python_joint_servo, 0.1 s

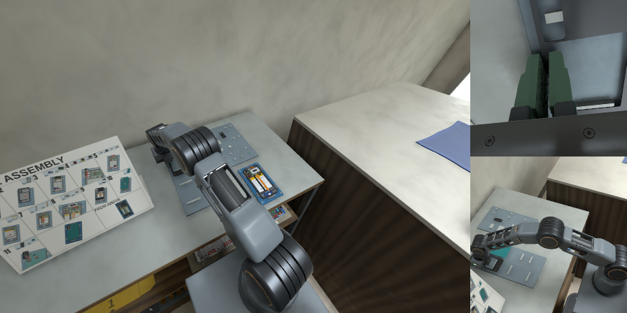R joints -11 58 64 -3 48 13, 669 112 29, 17 0 -99, -1 -100 0, 6. Torso joints 513. Base. Head -29 47. Camera 10 128 691, 60 -33 -73, -48 -87 0
arm.servo_j([-0.192, 1.009, 1.125, -0.048, 0.839, 0.228])
arm.gripper.move(0.006)
torso.move(0.513)
base.move(0.000, 0.000, 0.000)
head.move(-0.506, 0.820)

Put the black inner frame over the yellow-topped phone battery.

arm.servo_j([-0.191, 1.001, 1.135, -0.048, 0.837, 0.227])
arm.gripper.move(0.007)
